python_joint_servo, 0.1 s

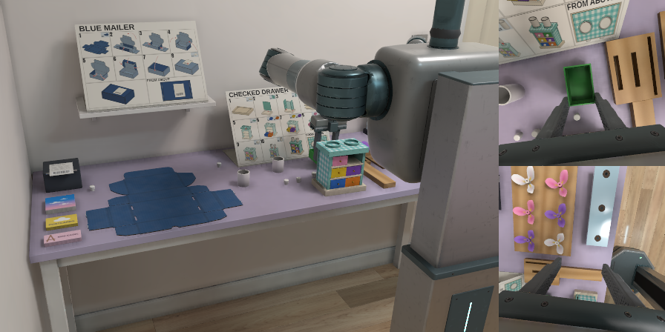R joints 75 54 -69 110 -96 101 144, 570 -320 216, 0 0 -100, -100 1 0, 91. L joints 88 1 -115 69 -89 63 -110, 681 -56 55, 11 0 -99, 0 -100 0, 56. Torso joints 763. Base. Camera -884 783 762, 87 -30 -39, -32 -95 1
right.servo_j([1.311, 0.935, -1.212, 1.913, -1.672, 1.760, 2.518])
right.gripper.move(0.091)
left.servo_j([1.535, 0.019, -2.009, 1.211, -1.561, 1.107, -1.920])
left.gripper.move(0.056)
torso.move(0.763)
base.move(0.000, 0.000, 0.000)

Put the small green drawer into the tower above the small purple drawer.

right.servo_j([1.310, 0.936, -1.212, 1.914, -1.672, 1.760, 2.518])
left.servo_j([1.629, 0.052, -1.989, 1.340, -1.526, 1.149, -1.853])
left.gripper.move(0.054)
